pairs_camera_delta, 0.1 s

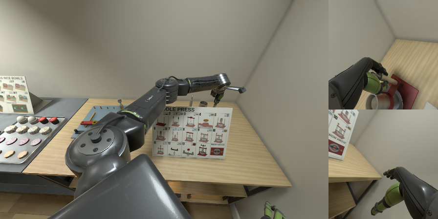R 354 403 407, 46 35 82, 64 -77 -3, 96, tips 15 -12 123, 21 106 124, 4 106 125, -13 107 122, -28 104 102. L 349 -49 735, 0 74 67, -50 58 -64, 11, tips 15 -33 124, 24 -59 125, 6 -59 125, -10 -43 56, -22 -42 51. Base. Head 51 43. Camera 644, 0 -74 -68

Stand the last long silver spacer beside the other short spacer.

R: position x=+0 y=+0 z=+0 thumb thumb_x=+0 thumb_y=+0 thumb_z=+0 index index_x=+0 index_y=+0 index_z=+0 ring ring_x=+0 ring_y=+0 ring_z=+0 | L: position x=-1 y=+0 z=+0 rotation rx=+0.0 ry=-0.1 rz=+0.1 grip=+2 thumb thumb_x=-1 thumb_y=+2 thumb_z=+0 index index_x=-1 index_y=-2 index_z=+0 middle middle_x=+0 middle_y=-2 middle_z=+0 ring ring_x=+0 ring_y=+0 ring_z=+0 little little_x=+1 little_y=+1 little_z=+1 | base forward=+0 left=+0 turn_left=+0.0 | head pan=-0.2 tilt=-0.1
